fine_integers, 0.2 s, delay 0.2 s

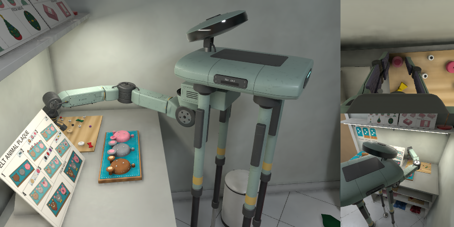R 808 400 35, 26 18 -95, 56 -83 0, 42. Base. Camera -307 1060 752, 47 -77 -43, -85 -52 1
80773,40036,3456,-28770,-8837,-4596,4151,0,0,0

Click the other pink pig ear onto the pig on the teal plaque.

80757,40015,3459,-28769,-8833,-4596,1849,2,8,2
